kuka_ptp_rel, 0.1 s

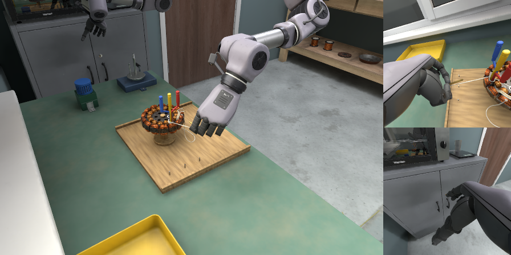R joints 14 15 91 145 102 -51, 499 -438 142, 44 -37 -82, -64 -77 0, 96, tips 15 -12 123, 26 105 124, 5 106 125, -16 106 122, -40 102 103. L joints -2 42 91 39 -49 35, 491 509 132, 11 -30 -95, -89 -45 3, 0, tips 15 -38 109, 21 -50 110, 5 -44 67, -12 -42 60, -27 -39 54. Torso joints 518. Base. Camera 825 972 556, -45 -68 -58, -83 55 0

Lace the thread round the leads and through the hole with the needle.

R: PTP_REL {A1 -0.07, A2 0.02, A3 0.07, A4 0.02, A5 0.03, A6 0.00}
L: PTP_REL {A1 -4.87, A2 0.74, A3 4.74, A4 -3.21, A5 0.97, A6 4.91}
L: SET_middle({middle_x 0.0, middle_y 0.0, middle_z -1.2})
L: SET_ring({ring_x 0.0, ring_y 0.0, ring_z -1.2})
L: SET_little({little_x 0.2, little_y -0.6, little_z -1.1})
